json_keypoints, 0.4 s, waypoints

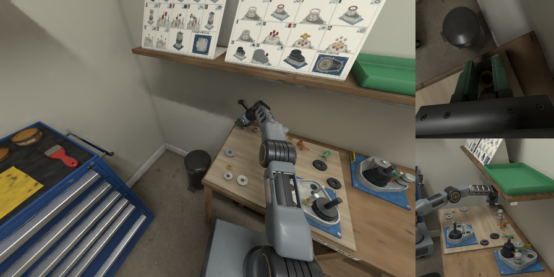R 743 187 834, 26 52 -81, 89 -46 0, 23. Base. Camera 17 189 1408, 67 19 -72, 28 -96 0
{"arm": {"points": [711.8, 124.6, 931.3, 724.0, 196.6, 833.7, 762.4, 176.9, 833.5]}, "base": [0.0, 0.0, 0.000]}

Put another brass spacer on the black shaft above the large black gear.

{"arm": {"points": [706.8, 120.6, 963.9, 729.3, 187.3, 866.3, 747.2, 178.1, 866.2]}, "base": [0.1, 0.0, 0.000]}
